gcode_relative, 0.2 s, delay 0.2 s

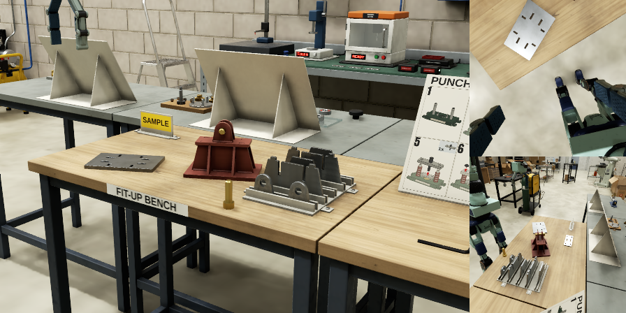R 385 174 331, 0 0 -100, 0 -100 0, 138. Base. Camera -160 -1108 470, 61 74 -29, 77 -64 1

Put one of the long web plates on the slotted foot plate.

M100 (base) 18.9 -8.3 1.8
